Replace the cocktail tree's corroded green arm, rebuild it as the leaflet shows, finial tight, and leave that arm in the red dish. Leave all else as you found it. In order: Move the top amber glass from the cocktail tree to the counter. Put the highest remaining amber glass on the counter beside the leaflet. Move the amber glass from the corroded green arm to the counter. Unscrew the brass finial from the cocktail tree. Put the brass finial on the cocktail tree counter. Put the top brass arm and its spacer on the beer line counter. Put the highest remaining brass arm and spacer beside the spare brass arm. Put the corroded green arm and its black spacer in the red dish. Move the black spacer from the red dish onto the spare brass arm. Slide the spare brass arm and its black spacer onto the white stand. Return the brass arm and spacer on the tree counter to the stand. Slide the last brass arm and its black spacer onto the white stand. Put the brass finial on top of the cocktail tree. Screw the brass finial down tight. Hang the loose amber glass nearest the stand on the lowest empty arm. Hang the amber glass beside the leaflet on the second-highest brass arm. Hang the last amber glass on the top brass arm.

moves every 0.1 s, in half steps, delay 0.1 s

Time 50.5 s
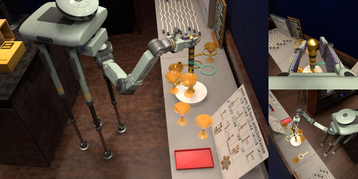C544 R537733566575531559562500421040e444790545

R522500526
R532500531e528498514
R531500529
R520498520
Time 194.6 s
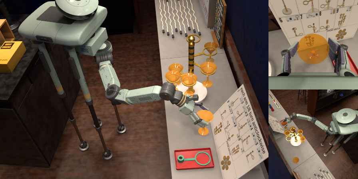C544 R547798487574564480474500404088e429796538

R498496501
R500482510
R501462522
R501436539500502500500
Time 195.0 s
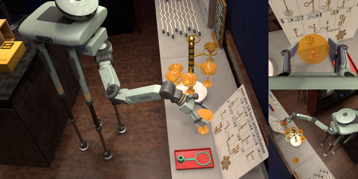C544 R547793490574564480473500404088e429794538

R502416550
R502408553500504500500
R503408555
R504406556500502500500
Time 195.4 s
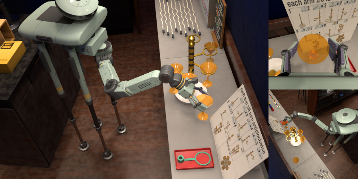C544 R547775501573564478471500404088e429783540

R504404556500502500500
R502406558500504500500
R502404558
R504404559500504500500
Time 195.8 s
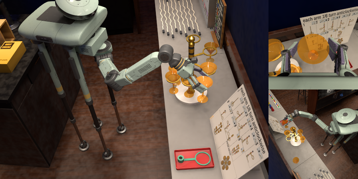C544 R548754514573564476469500405088e433769544

R506408560e529444536
R511412569500502500500
R514424574500504500500
R518434583500504500500e538458542
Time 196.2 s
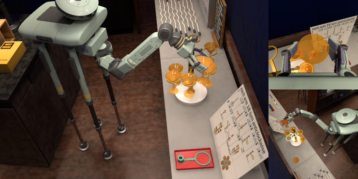C544 R550735528572564474466500406088e440756553

R524444591500504500500e549472543
R532462595500504500500e553488543
R537476599500504500500e549490543
R540488602500504500500e543488543
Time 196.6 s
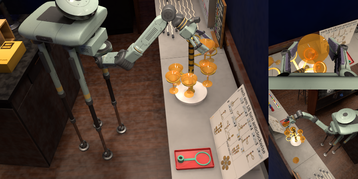C544 R557726549571565472464500407088e451752563

R540496602e546496543
R539502598499502498500e551504542
R535506586e542502537
R525514561500502500500
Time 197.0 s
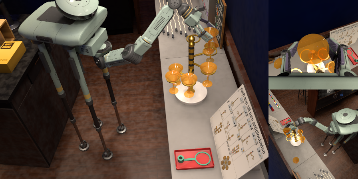C544 R566726572571564470462500408088e461751572

R514520532
R505516511
R501506502
hold
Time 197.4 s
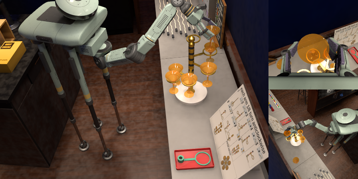C544 R567729575571564470461500408088e462753572

hold
R500518500
R500536500
R499554498
R499564498
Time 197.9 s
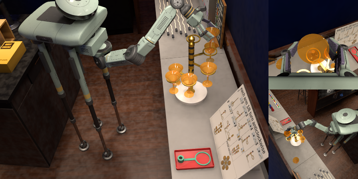C544 R567736575571564470461500408088e461757568

R500574500
R500580500
R500574500
R500558500e497542480
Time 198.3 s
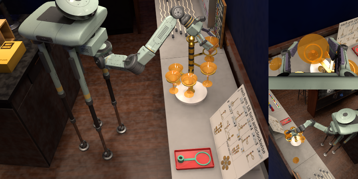C544 R567751575571564470461500408088e459768560

R500538500
R500526500
R500512500
hold
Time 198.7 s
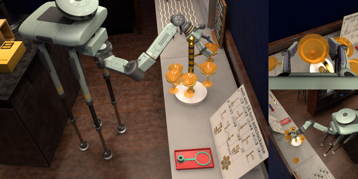C544 R567759575571564470461500408088e459772558

R498502501
hold
R500502500500500500516
hold
hold
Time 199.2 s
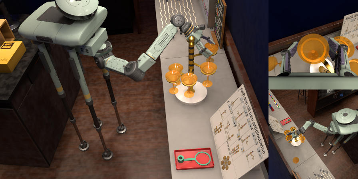C544 R567759575571564470461500408093e459773558

hold
hold
hold
R498496501
R496478501
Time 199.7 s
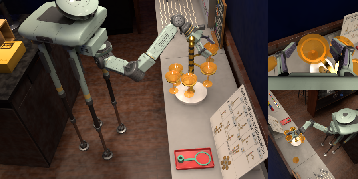C544 R567759575571564470461500408104e459772558

R495458506
R500440520
R508434539499496496500
R524456567499494491500
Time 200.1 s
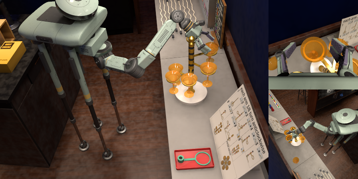C544 R567749578571564471462500408104e461765563

R542484588497492490500
R550502599496490488500
R550510602497488485500e542514537
R543524600497488485500
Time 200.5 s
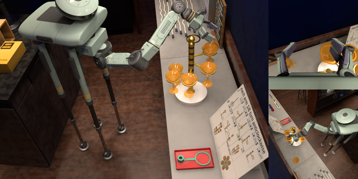C544 R576746597578557474468501405104e469764572

R534542594497488485500
R525560586497488485500
R517572577498488487500
R509582570498488487500
